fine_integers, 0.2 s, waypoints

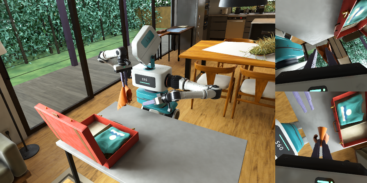R 348 -46 1090, 0 0 -100, 89 -46 0, 10. L 332 134 970, 2 -89 -45, 97 -10 23, 36. Base. Camera 1317 820 1672, -71 -55 -45, -58 81 -7
34817,-4562,108964,26857,16265,-63,1042,33241,13405,96959,16870,13161,-7871,3600,0,0,0

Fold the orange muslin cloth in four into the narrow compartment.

35123,-4640,109064,25812,17873,-62,707,33414,12251,97380,15902,13351,-8579,3600,-18,4,1
